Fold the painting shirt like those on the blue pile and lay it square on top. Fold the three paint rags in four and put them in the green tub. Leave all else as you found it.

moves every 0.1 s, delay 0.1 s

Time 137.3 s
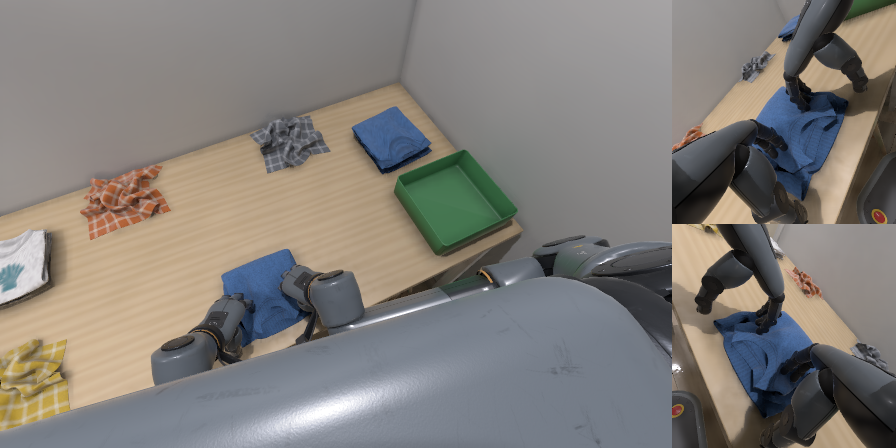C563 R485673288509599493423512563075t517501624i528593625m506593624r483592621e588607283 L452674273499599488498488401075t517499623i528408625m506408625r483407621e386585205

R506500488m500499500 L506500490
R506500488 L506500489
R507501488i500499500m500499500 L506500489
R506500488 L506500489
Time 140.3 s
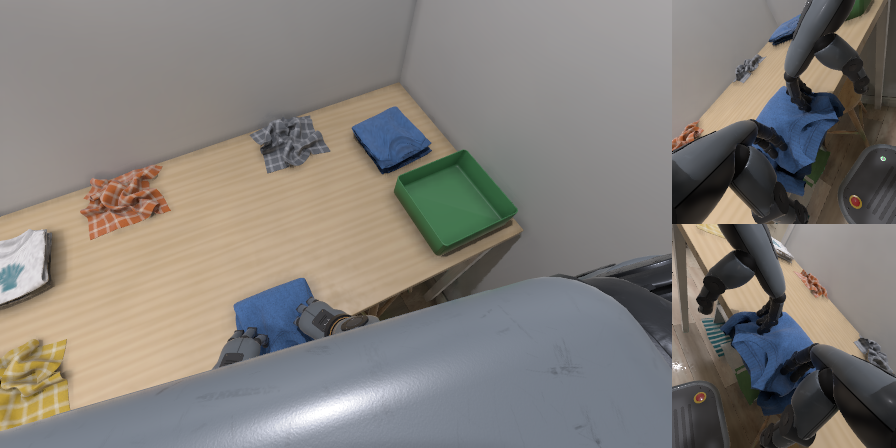C563 R494673270509599493424512564075t517501624i528592625m506592624r483592621e596607272 L461674256499599488498488401075t517499623i528408625m506408625r483407621e390586195

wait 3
Rm500500499
hold
Li500500499
Rt500499500i500501500m500501500r500502500
R500497500t500493500i501507500m500507500r499507500 L500498500t500506500i501494499m500494500r499494500
R500493500t500490499i501512499m500512499r499510500 L500493500t500510500i501492501m500490500r499491500
R500493500501500501500i501511499m500512500 L500492500502500500500t500508500r499491500
R501496499503500504500m500505500 L500496499505500500500t500504500i500498501
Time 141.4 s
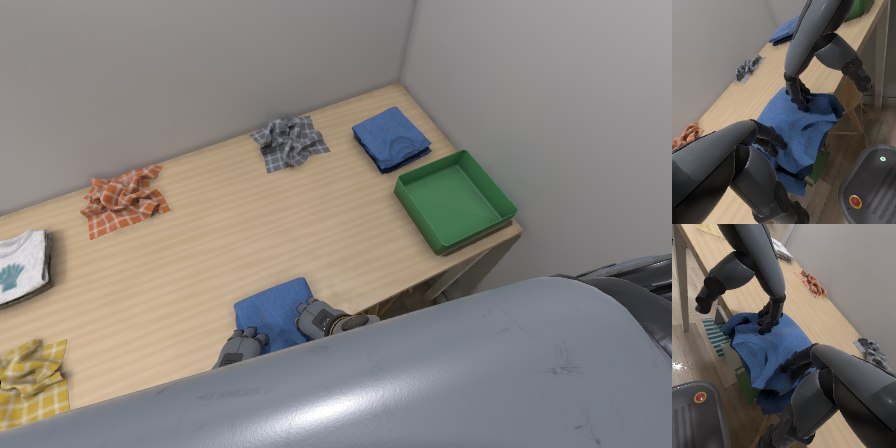C563 R494671270509599493424512564091t517494623i529601624m506601624r483600622e597606272 L462672256500599488498488401090t516507623i528400625m506400625r483401621e390585195

R502500499505500506500i500500501 L501501499508500500500i500498500
R502503498506499508500i500497501m500498500 L503503499510500500500
R503505498507499509500 L504503499511500499500
R503506498507500509500 L504504499512501499500
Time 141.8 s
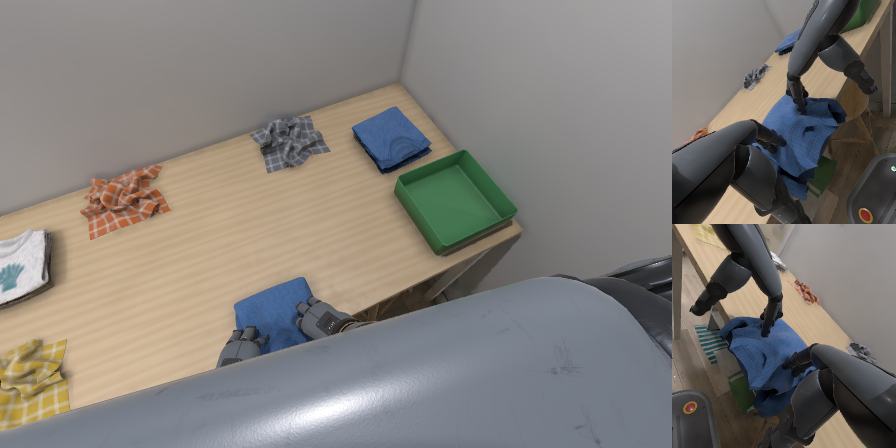C563 R494671270499600500423499564095t517491623i529603624m506603624r482602621e601604269 L462672256500600501498501400094t516508623i529399625m506398625r482397621e392585191

R503506498507500509500 L504505500512501499500
R503506498507500509500 L504505500512500499500
R503507498507499509500e505496495 L503505499512500499500
R502506497507499510500e503497497 L503505498512500500500
